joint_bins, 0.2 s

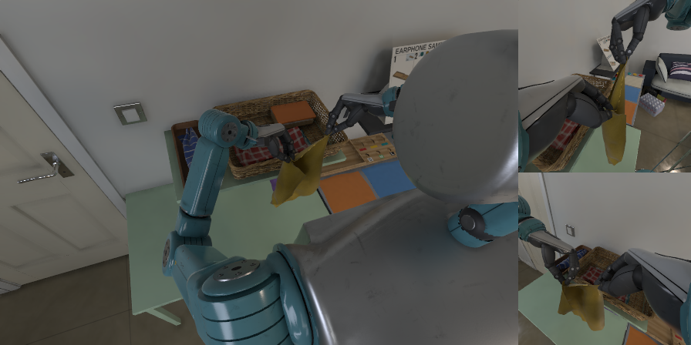R joints 69 55 -57 142 63 -73 86, 350 -87 642, -7 51 -86, 99 14 0, 0, tips 13 48 123, 22 48 125, 5 51 126. L joints 31 17 -23 118 69 -92 23, 348 21 574, -41 -45 -80, -71 71 -3, 0, tips 14 -45 122, 22 -55 124, 4 -55 124. Torso joints 606. Base. Camera -12 260 1095, 53 -24 -81, -33 -94 6

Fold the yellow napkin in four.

136 118 126 125 130 115 130 0 128 128 128 128 128 128 128 128 128 125 125 130 126 127 127 126 0 128 128 128 128 128 128 128 128 128 127 128 128 128
